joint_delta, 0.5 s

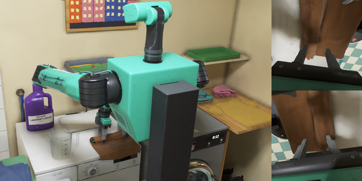R joints 52 33 -83 108 58 -82 -16, 467 -88 59, 0 8 -100, 100 -1 -1, 54. L joints 83 15 -120 102 74 -66 1, 469 36 58, 1 9 -100, -100 3 -1, 52. Torso joints 801. Base. Camera -1005 691 991, 80 -47 -38, -49 -87 5

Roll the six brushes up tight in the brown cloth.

R500484511461511526472517 L492519506477502532462511 B500500500
